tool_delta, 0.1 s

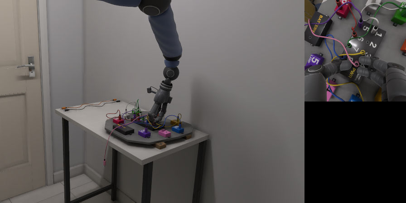R 33 458 1282, -27 96 2, 38 9 92, 15, tips 0 -20 158, 15 18 160, -15 16 158. Base. Camera 1335, 2 27 96, 100 -6 0

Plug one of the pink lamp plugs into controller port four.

R499500502500500500502t500501500i500499500m500507504 B500500500
